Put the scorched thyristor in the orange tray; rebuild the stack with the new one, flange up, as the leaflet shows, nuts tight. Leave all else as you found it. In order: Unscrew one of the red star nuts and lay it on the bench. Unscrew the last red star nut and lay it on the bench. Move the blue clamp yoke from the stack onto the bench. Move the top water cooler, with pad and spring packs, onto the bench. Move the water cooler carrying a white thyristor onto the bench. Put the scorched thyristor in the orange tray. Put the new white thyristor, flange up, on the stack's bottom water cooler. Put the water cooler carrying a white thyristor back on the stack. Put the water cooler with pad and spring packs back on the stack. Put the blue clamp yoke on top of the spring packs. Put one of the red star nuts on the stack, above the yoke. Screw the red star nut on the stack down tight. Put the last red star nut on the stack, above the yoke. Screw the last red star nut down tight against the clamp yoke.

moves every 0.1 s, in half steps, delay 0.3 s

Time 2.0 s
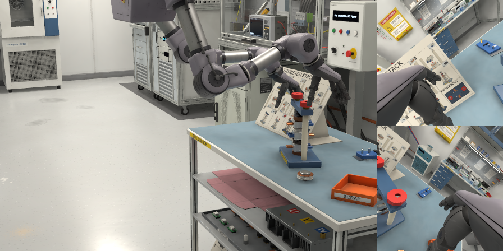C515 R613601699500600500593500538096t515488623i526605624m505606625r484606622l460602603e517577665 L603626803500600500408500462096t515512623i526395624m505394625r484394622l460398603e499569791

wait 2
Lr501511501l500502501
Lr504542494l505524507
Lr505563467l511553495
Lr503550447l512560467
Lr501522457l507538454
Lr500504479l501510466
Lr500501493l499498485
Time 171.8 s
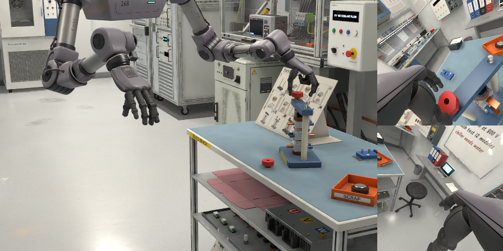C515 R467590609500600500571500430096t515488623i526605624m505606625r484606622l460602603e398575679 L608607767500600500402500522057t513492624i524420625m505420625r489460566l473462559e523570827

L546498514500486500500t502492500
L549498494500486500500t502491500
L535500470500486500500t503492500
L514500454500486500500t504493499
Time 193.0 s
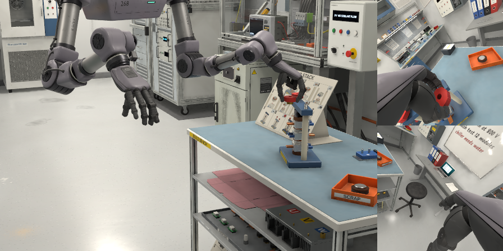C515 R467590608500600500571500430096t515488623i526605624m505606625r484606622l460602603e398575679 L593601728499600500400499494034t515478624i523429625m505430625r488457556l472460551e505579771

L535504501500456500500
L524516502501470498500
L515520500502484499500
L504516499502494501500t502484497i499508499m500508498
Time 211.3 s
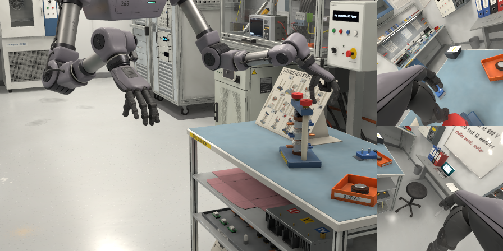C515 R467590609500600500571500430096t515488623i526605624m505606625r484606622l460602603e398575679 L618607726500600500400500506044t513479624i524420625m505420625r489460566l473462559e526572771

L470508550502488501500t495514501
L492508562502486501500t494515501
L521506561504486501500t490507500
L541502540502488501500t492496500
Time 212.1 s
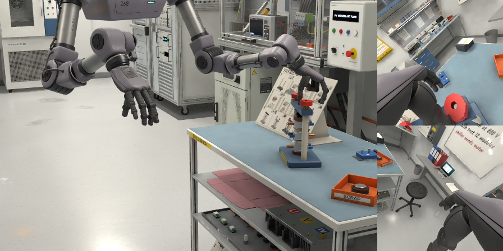C515 R467590609500600500571500430096t515488623i526605624m505606625r484606622l460602603e398575679 L614608736500600500401500485064t513499624i524420625m505420625r489460566l473462559e523574776

L472502455498484499500t506497500
L451506473500484500500t506503501
L445510506502486501500t505510501
L449512530501486502500t501516502
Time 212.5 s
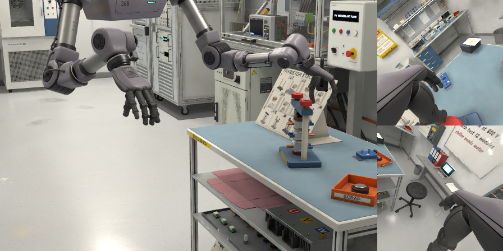C515 R467590609500600500571500430096t515488623i526605624m505606625r484606622l460602603e398575679 L618607728501600500403501475043t510477623i524420625m505420625r489460566l473462559e526570766

L465512555501486502500t495520502
L484512568503486503500t488520502
L511512567504486501500t482511500
L541504542502488499500t486495500
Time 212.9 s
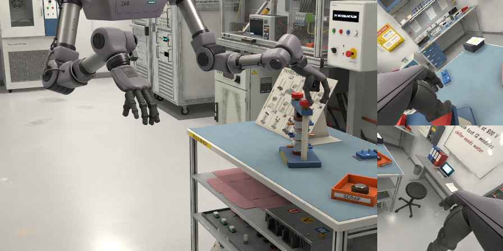C515 R467589608500600500571500430096t515488623i526605624m505606625r484606622l460602603e398575679 L610606727501600499406500465043t529477623i524420625m505420625r489460566l473462559e520573767

L549498501500488500500t494492500
L542498474500486500500t499491500
L522498456500486500500t505491501
L498498446500484500500t507494501
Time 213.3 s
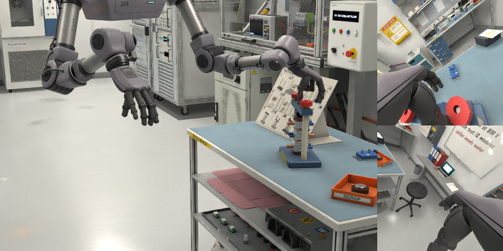C515 R467590609500600500571500430096t515488623i526605624m505606625r484606622l460602603e398575679 L613608738500600500410500456063t509498624i524420625m505420625r489460566l473462559e525572771

L469504454500484500500t507501501
L449508474500484500500t507508501
L440510507500486500500t503513501
L443512535501486502500t498517501
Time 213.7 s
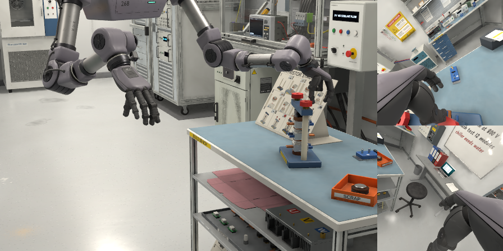C515 R467590609500600500571500430096t515488623i526605624m505606625r484606622l460602603e398575679 L617607730500600500415500447042t511477623i524420625m505420625r489460566l473462559e527567762

L464510557501486502500t494515501
L489508565504486501500t488505500
L522502551502486501500t493495500
L544498530500488500500t494490500
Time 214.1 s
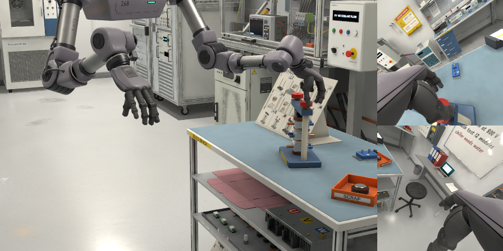C515 R467589608500600500571500430096t515488623i526605624m505606625r484606622l460602603e398575679 L608607730501600499421500439054t526489624i524420625m505420625r489460566l473462559e522570762

L552496516500492500500t499488500
L543496509t503488501
L496498509t505491500
L447502511t503497500
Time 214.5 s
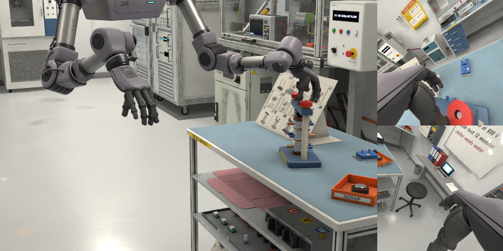C515 R466590609500600500571500430096t515488623i526605624m505606625r484606622l460602603e398575679 L610609741500600500427500431062t509497624i524420625m505420625r489460566l473462559e524571768

L429504485t502500500
L442500454t501502500
L477498430
L508500430t501501500
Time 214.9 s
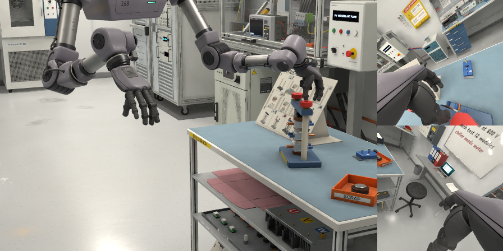C515 R467590609500600500571500430096t515488623i526605624m505606625r484606622l460602603e398575679 L608608743500600500428500430050t514485624i524420625m505420625r489460566l473462559e521573769

L515498452
L505498483
L498502499
Lt500498500i500502500m500502500
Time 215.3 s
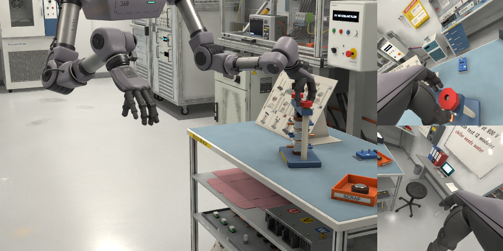C515 R467590608500600500571500430096t515488623i526605624m505606625r484606622l460602603e398575679 L605608729500600500428500430052t515486624i524420625m505420625r489460566l473462559e521569759

Lt500495500i500505500m500505500
hold
Lt500496500i500505500m500505500
Lt500496500i500505500m500505500
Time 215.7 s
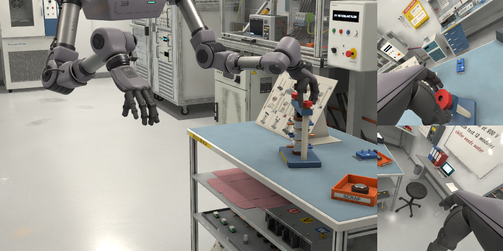C515 R467590609500600500571500430096t515488623i526605624m505606625r484606622l460602603e398575679 L605608728500600500428500430050t515486624i523421625m505421625r489460566l473462559e521569759

Lt500501500i500505500m500505500
Li500505500m500505500
Li500505500m500505500
Li500505500m500505500
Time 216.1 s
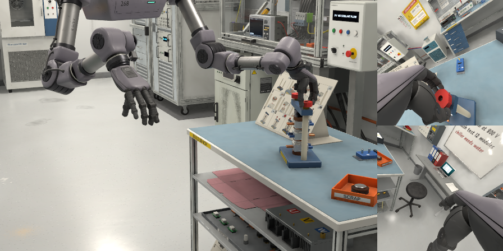C515 R467590608500600500571500430096t515488623i526605624m505606625r484606622l460602603e398575679 L605608728500600500428500430039t515482624i523427625m505428625r489460566l473462559e521569759

Lt500498500i500501500m500501500
Lt501485498i500506499m500505498r500500499l500500499
Lt502471493i499512496m500511495r500500497l500500497
Lt503464489i499517494m500516493
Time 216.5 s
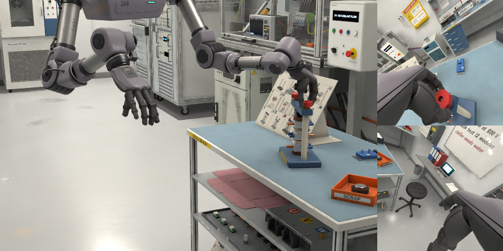C515 R467590609500600500571500430096t515488623i526605624m505606625r484606622l460602603e398575679 L605608728500600500428500430037t515483624i522431626m505432626r489460566l473462559e521569759

Lt503466489i499517494r500500497
Lt503465489i498519494m500518493r500500497l500500498
Ll500500498
Lr500500497l500500498
L500500500500504500500l500499498
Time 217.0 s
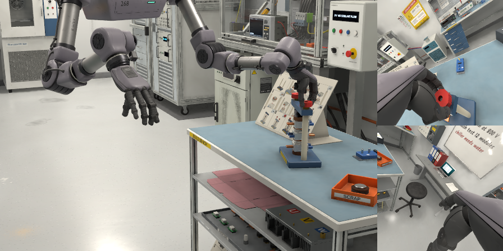C515 R467590608500600500571500430096t515488623i526605624m505606625r484606622l460602603e398575679 L605608728500600500428500430033t516480624i522432625m505432625r489460562l473462556e521569759

L500500500500516500500r500499497l500499498
L500500500500534500500
L500500500500556500500r500499498l500499498
L500500500500572500500
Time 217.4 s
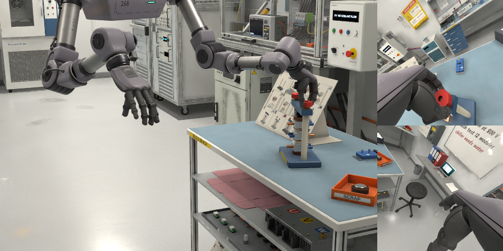C515 R467590609500600500571500430096t515488623i526605624m505606625r484606622l460602603e398575679 L605608728500600500427500432033t515480624i522432625m505432625r489460559l473462554e521569759

L498500501501576498500
L498500501501578498500t502465488r500499499l500499499
L499500502500580500500
L499500504500582500500
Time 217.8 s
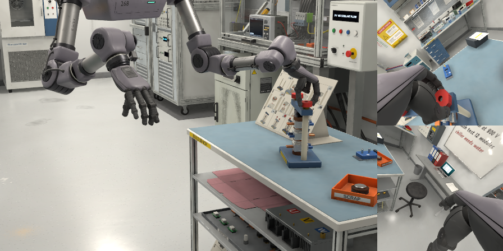C515 R467590608500600500571500430096t515488623i526605624m505606625r484606622l460602603e398575679 L605608728500600500403500476033t516480624i522432625m505432625r488458556l472461551e515575769

L499500504500580500500
L499500504500580500500
L501502504500580500500
L501502504499580502500
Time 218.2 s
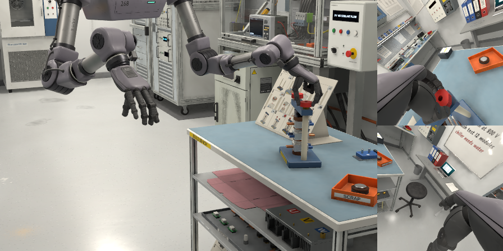C515 R467590608500600500571500430096t515488623i526605624m505606625r484606622l460602603e398575679 L605608728500600501406500534033t516480624i522432625m505432625r488458556l472460551e517578781

L500500506499580502500
L500500506498580501500
L501502504499580502500
L501502504499580502500t496467489r500499500
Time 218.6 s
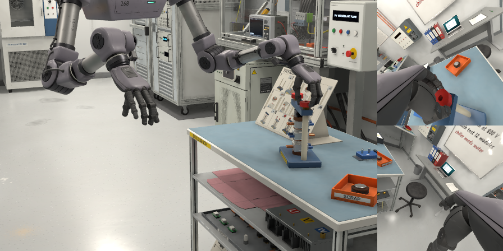C515 R467590608500600500571500430096t515488623i526605624m505606625r484606622l460602603e398575679 L604608728501600500440500580032t518479624i522431625m505432625r488458556l472460551e526575793

L498502506499582502500
L497500505499578502500t490467489
L498500501500478500500
Lt485468489i498522493m500516493
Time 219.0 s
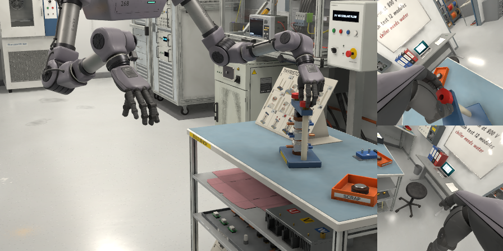C515 R467590608500600500571500430096t515488623i526605624m505606625r484606622l460602603e398575679 L605608728501600500493500600031t525478624i523430626m505433625r488457556l472460551e537568795

L498500501
Lt502468489m500520491
hold
L501500502500504500500t506468489m500518492
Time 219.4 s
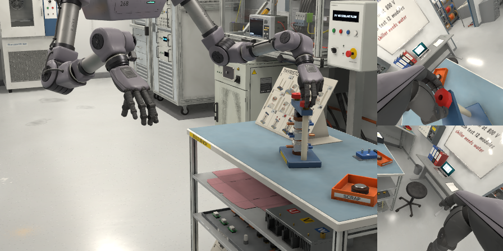C515 R467590608500600500571500430096t515488623i526605624m505606625r484606622l460602603e398575679 L604608728501600499483501598031t510478624i522431625m505432625r488457556l472460551e535570796

L501500502500510500500
L501500502502516501500
L501500502501524502500
L501500502499530502500
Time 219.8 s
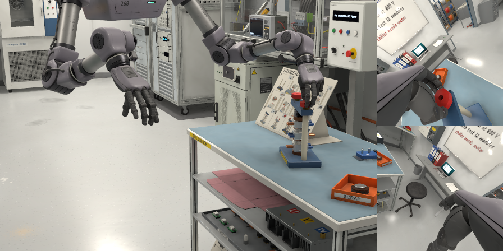C515 R467590608500600500571500430096t515488623i526605624m505606625r484606622l460602603e398575679 L604608728501600499484501599031t511478624i522431625m505433625r488457556l472460551e535570796

L499500504500532500500
L497500503502532501500
L497500503501534502500
L495502505501532502500
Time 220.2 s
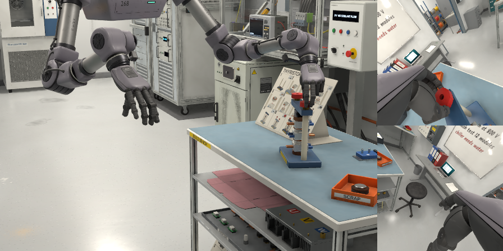C515 R467590608500600500571500430096t515488623i526605624m505606625r484606622l460602603e398575679 L605608728501600499502501600031t516478624i523430626m505433625r488457556l472460551e539567794

L493502504501524502500i498523492m500515493
L492500506501518502500
L497502503500498500500t495469489i498524492
hold
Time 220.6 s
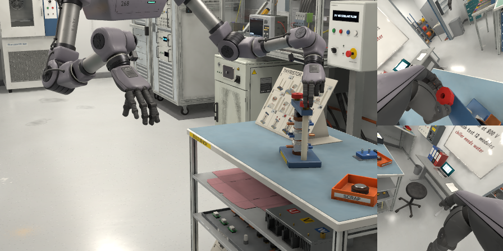C515 R467590608500600500571500430096t515488623i526605624m505606625r484606622l460602603e398575679 L606608728501600500522500597031t519478624i523429626m505435625r488457556l472460551e543564790

hold
hold
Lt494469489m500514494
L499500502500500500500
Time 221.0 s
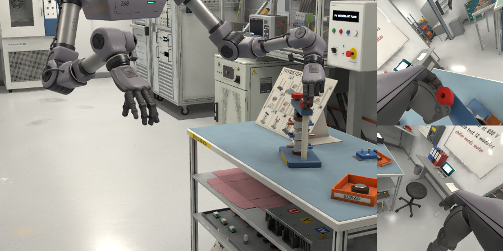C515 R467590608500600500571500430096t515488623i526605624m505606625r484606622l460602603e398575679 L606608728501600499520500598030t519478624i523429626m505435625r488457556l472460551e543564790

hold
hold
hold
L500500500500500500500
hold
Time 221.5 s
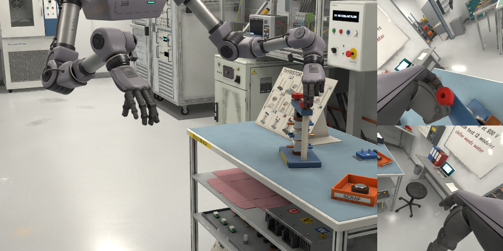C515 R467590608500600500571500430096t515488623i526605624m505606625r484606622l460602603e398575679 L606608728502600499519501598030t518477624i523429626m505435625r488457556l472460551e543564791

Lt494469490
hold
Lt495473492i499520494m500512495
Lt498488497i500508498m500505498
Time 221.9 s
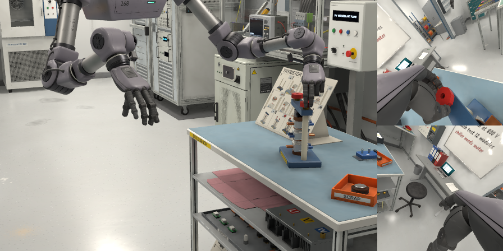C515 R467590609500600500571500430096t515488623i526605624m505606625r484606622l460602603e398575679 L606608728502600499517501599031t517478624i523429626m505435625r488457556l472460551e542565791

Lt501500500i500499500m500499500
Lt501500500
Lt501500500i500499500m500499500
Lt500500499m500499500
Lt500502500i500498500m500498500
Lt499505500i500495500m500492500r500501502l500501502
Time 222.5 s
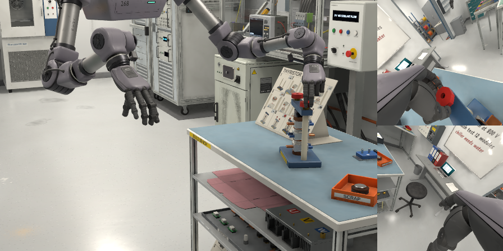C515 R467590609500600500571500430096t515488623i526605624m505606625r484606622l460602603e398575679 L606608728502600499518501598035t518480624i523427626m505433625r488457556l472460551e543564791

Lt498508501i501492500m500486500r500502506l500501504
Lt498506500r500503506l500501504
Lt498503500i500497500m500494500r500502507l500501505
Lt499500500l500501504
Lr500500503l500501504
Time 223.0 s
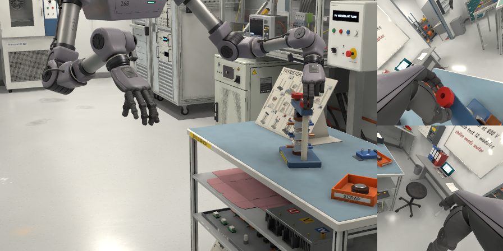C515 R467590609500600500571500430096t515488623i526605624m505606625r484606622l460602603e398575679 L606608728501600499519501598052t516487624i524419626m505421625r488459561l473461554e543564791

L499492502500502500500t500501500m500499500
L498482501502506501500t500501500r500500501
L491464502
L485450500
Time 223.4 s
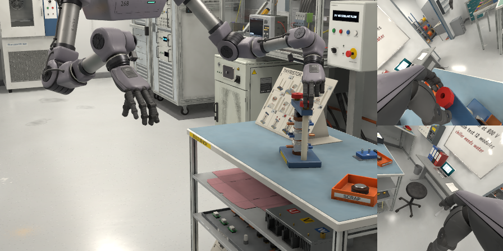C515 R467590609500600500571500430096t515488623i526605624m505606625r484606622l460602603e398575679 L606608728501600499519501598053t515487624i524419626m505419625r489460565l473462559e543564790

L465448501
L440450499501500502500
L423456500
L418462499
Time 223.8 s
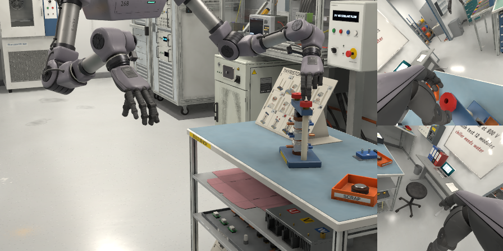C515 R467590609500600500571500430096t515488623i526605624m505606625r484606622l460602603e398575679 L602598728502600500521500598054t515488624i524419626m505418625r489460566l473462559e543565794

L421466500499500504500
L430472498
L451478499
L467486500
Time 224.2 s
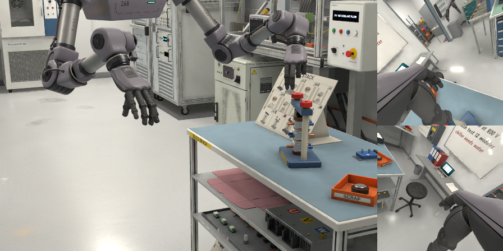C515 R467590608500600500571500430096t515488623i526605624m505606625r484606622l460602603e398575679 L585589728501600500521500598054t515488624i524419626m505418625r489460566l473462559e536569800

L484494500501500502500
L494498500
hold
hold
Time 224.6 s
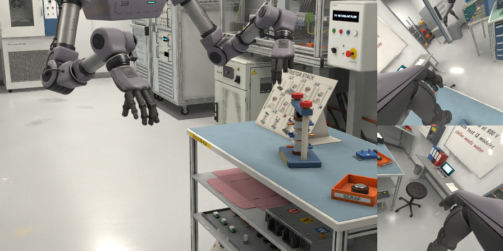C515 R467590609500600500571500430096t515488623i526605624m505606625r484606622l460602603e398575679 L577586728500600500521500598054t515488624i524419626m505418625r489460566l473462559e533571802

hold
hold
hold
hold
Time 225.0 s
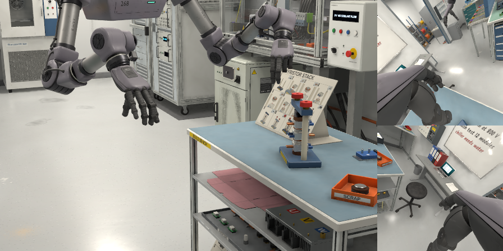C515 R467590609500600500571500430096t515488623i526605624m505606625r484606622l460602603e398575679 L577586728499600501521500598054t515488624i524419626m505418625r489460566l473462559e533571802

hold
hold
hold
hold
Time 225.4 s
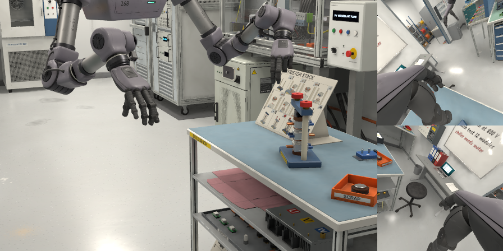C515 R467590609500600500571500430096t515488623i526605624m505606625r484606622l460602603e398575679 L577586728499600501521500598054t515488624i524419626m505418625r489460566l473462559e533571802

done
